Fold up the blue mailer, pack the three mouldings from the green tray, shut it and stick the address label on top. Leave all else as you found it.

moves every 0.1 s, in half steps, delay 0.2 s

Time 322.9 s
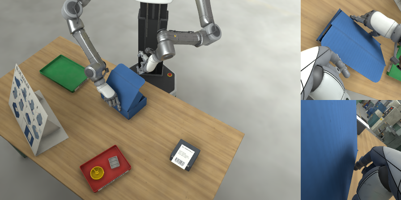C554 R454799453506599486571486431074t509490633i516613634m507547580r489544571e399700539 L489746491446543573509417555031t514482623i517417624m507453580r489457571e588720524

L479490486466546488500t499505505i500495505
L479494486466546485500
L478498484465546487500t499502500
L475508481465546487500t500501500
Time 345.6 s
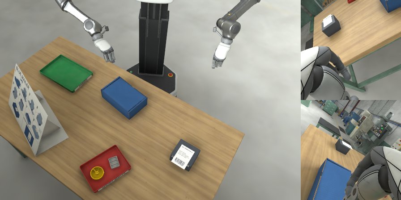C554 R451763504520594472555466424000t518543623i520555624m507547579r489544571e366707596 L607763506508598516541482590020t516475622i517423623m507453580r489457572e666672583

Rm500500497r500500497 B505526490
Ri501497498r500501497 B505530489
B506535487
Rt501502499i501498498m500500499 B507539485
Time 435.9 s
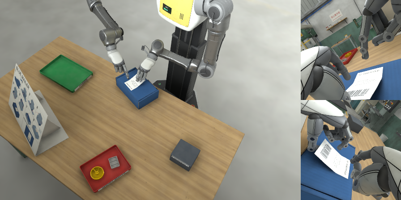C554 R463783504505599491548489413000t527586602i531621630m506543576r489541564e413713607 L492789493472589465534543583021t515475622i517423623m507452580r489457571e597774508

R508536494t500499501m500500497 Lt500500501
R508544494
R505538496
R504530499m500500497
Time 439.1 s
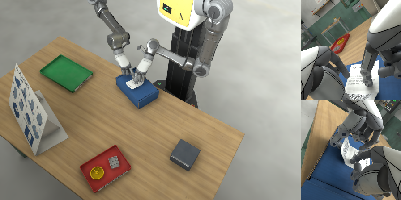C554 R472795509506599489548488413000t527585601i532621630m506544571r489540563e420726612 L492790492493598482541519589031t514482623i517417624m507452580r489457571e588774511

Ri497492503 L509496506505500494500t498510504
R498506501i496493503 L512496509t498509502
L513496508t500501501
Ri496492503 L508498504t501495499
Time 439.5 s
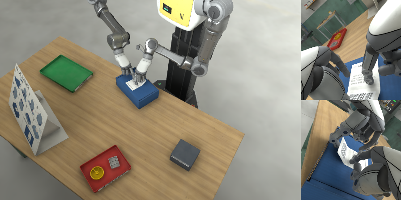C554 R473795509506599489548487413000t527585601i532620631m506544571r489540563e420726612 L493789493498599486542514590044t512492628i517412629m507452580r489457571e586774512

hold
hold
Lt500499500
Ri496492503
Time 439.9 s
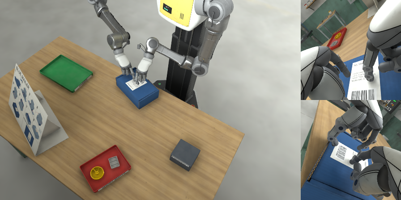C554 R473795509506599489548487413000t527585601i532619631m506544571r489540563e420726612 L494789493498599486542514590038t513487628i517412629m507452580r489457571e587774513

hold
hold
Ri495491502 L502500499
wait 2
Ri496491503
Ri496490503
R497500502 L514492505495500506500t499502503i499496503
R497486502i496489504 L535482513486500518500e555500493
R493478488502500503500i498491503 L549484518479500526500e580498489
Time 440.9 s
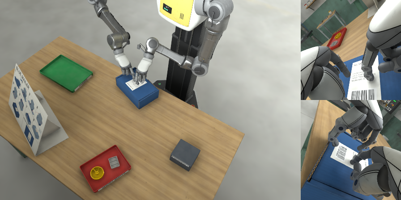C554 R472794509506599489548488413000t527585601i529618631m506544571r489540563e420726612 L495789494496599484542516590039t513487628i516411630m507452580r489457571e589774513

R485478461i500496502 L549494518477500530500t500501501e584496491
R484490452i503506499 L542508516477500530500e577492489
R487506462i504509498 L530520513476500528500e563490484
R491518479i503508497 L519528508476500528500
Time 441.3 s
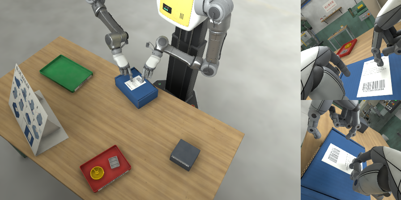C554 R469791503505599490548489413000t527585601i528611634m506544571r489540563e417723605 L504787497477592469536538585043t512489631i516408632m507452580r489457571e606773510

R497522492 L512532509477500530500i501500500
R501516502 L508528507483502523500
R502512503501500502500 L504514502
R502500499
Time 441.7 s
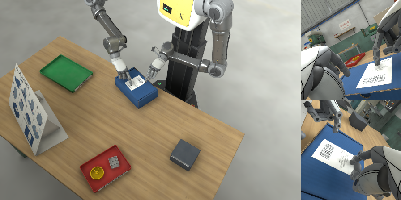C554 R468794500505599489548488413000t527585601i531620630m506544571r489540563e418724603 L505793498459579454526558577043t512490631i516408632m507452580r489457571e614771508

R502484499
R516476511i500498501
R540480533
R559488551i500500501
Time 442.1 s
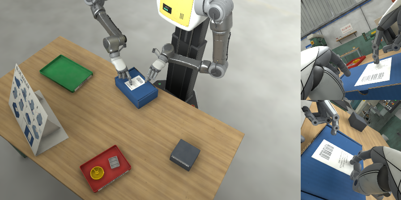C554 R469792500505599490548489413000t527585601i531619631m506544571r489540563e417723604 L505793497459579454526558577043t512490631i517408632m507452580r489457571e614771507

R568496559i500501500
R556504548
R530514523
R509522506 L502500499
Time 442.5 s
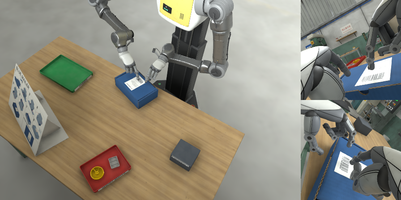C554 R481791512504599490548489413000t527585601i531619631m506544571r489540563e423730612 L506793498459579454526559577043t512490631i517408632m507452580r489457571e614771507

R503522500
R503516500
hold
R501498502i500499500
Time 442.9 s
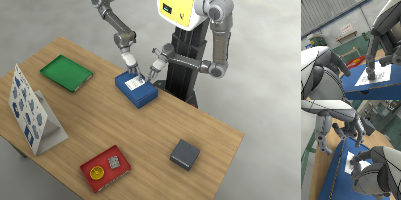C554 R482795512505599490548489413000t527585601i531620631m506544571r489540563e425732613 L505793498459579454526558577043t512490631i517408632m507452580r489457571e614771507

R503484500i501498500
R498468507
R487454520e473456511
R477448535e469440526
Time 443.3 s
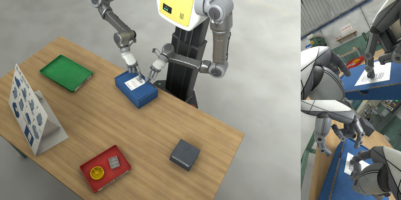C554 R482792513505599490548489413000t527585601i531618631m506544571r489540563e423730614 L505793498459579454526558577043t512490631i517408632m507452580r489457571e614771507

R471446547
R467444553
R467444553
R476458541
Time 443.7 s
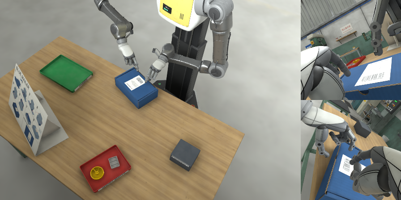C554 R475780522505599490548489413000t527585601i531618631m506544571r489540563e418716623 L505793498459579454526558577043t512490631i517408632m507452580r489457571e614771507

R492480519
hold
R502500499
hold
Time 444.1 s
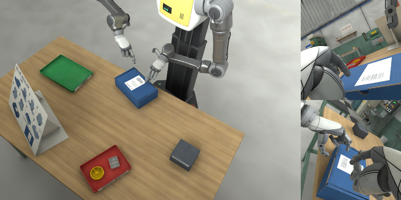C554 R472774528505599490548489413000t527585601i531618631m506544571r489540563e416707628 L505793498459579454526558577043t512490631i517408632m507452580r489457571e614771507

L498498497
L491498492
L483500485
L480500480
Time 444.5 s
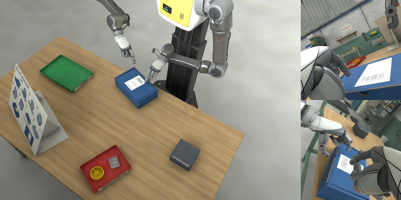C554 R472774528505599490548489413000t527585601i531618631m506544571r489540563e416707628 L504793497459579454526559577043t512490631i517408632m507452580r489457571e613771507

L476498478
L473498478e472500483
L473498478e471500482
L475498477
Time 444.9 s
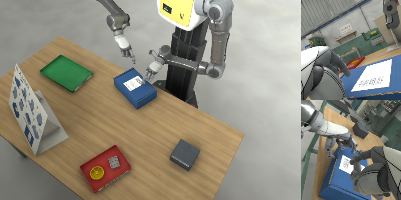C554 R472774528505599491548489413000t527585601i531618631m506544571r489540563e416707628 L499793492459579454526558577044t512490631i517408632m507452580r489457571e608772505

L473500475
L473498475
L475498477
L473498478
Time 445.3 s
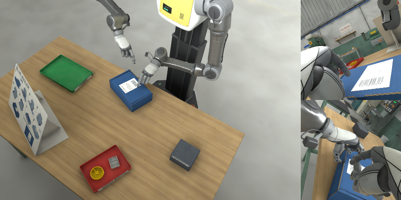C554 R472775528505599491548489413000t527585601i531618631m506544571r489540563e416707628 L492793487459579454526558577044t512490631i517408632m507452580r489457571e603772502

L479498483
L491498492t500499499
L500498497
hold
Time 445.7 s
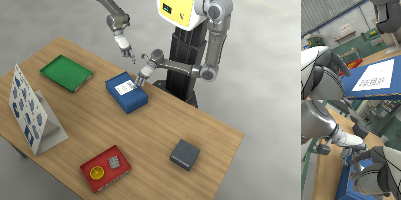C554 R472775528505599491548489413000t527585601i531618631m506544571r489540563e416707628 L487793483459579454526558577043t512490631i517408632m507452580r489457571e599772501

hold
L521490514t499503504i499497503e513500500
L542476526t499506503i500494503e529500505
L556454520t498509503i500491503e542496506
L560436510t498510501i500490501e546494500
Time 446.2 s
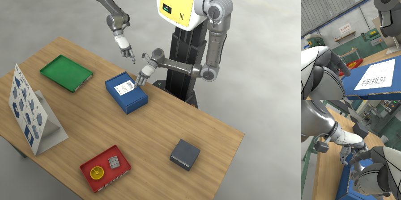C554 R472775528505599491548489413000t527585601i531618631m506544571r489540563e416707628 L492791486459579454526558577048t512493633i516405635m507452580r489457571e602772501

L561428501t498511500i500490500e545492496
L557430499t498511500i500490499e540492497
L536456498t499508499e522494499
hold
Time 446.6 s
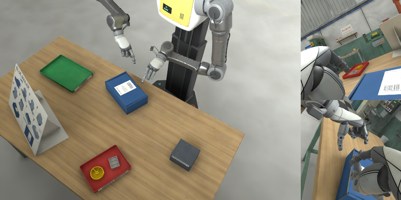C554 R472775528505599491548489413000t527585601i531618631m506544571r489540563e416707628 L504776487458579455527558577067t509506634i516391635m507452580r489457571e612770501

L503498500
hold
hold
hold
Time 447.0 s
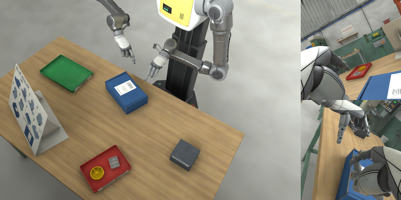C554 R472775528505599491548489413000t527585601i531618631m506544571r489540563e416707628 L506774487459579454526558577074t509510633i516388634m507452580r489457571e613770501

hold
hold
hold
hold
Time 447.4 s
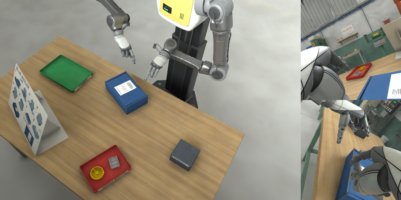C554 R472775528505599491548489413000t527585601i531618631m506544571r489540563e416707628 L506774487459579454526558577074t509510633i516388634m507452580r489457571e613770501

hold
hold
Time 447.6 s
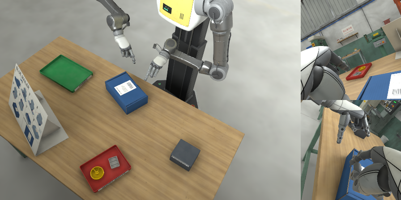C554 R472775528505599491548489413000t527585601i531618631m506544571r489540563e416707628 L506774487459579454526558577074t509510633i516388634m507452580r489457571e613770501

hold
hold
hold
hold
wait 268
done
